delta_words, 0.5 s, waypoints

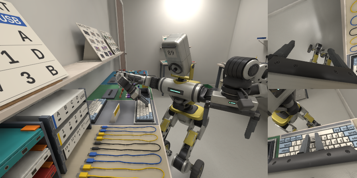R 72 378 752, 72 70 -4, -5 0 -100, 17. L 304 286 355, 0 100 0, -82 0 57, 110. Base. Camera 1239, -1 35 94, 100 4 0

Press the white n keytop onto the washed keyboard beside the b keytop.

R right 1 down 14 away 1 tipaway 0 close 4 L right 0 B500500500
